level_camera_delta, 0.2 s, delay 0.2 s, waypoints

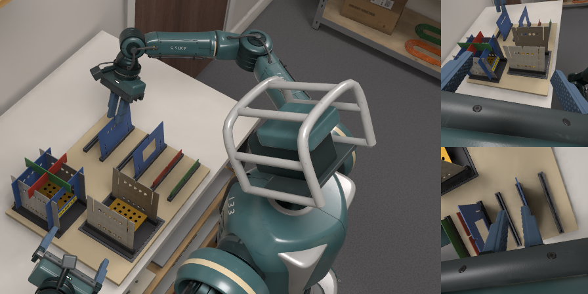R -112 1261 1088, -16 93 -33, -75 10 66, 20. L -139 1145 630, 15 38 91, 86 41 -31, 110. Base. Camera 1416, 10 78 62, 99 -13 0

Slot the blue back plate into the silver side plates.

R494503519499484499500 B500500500
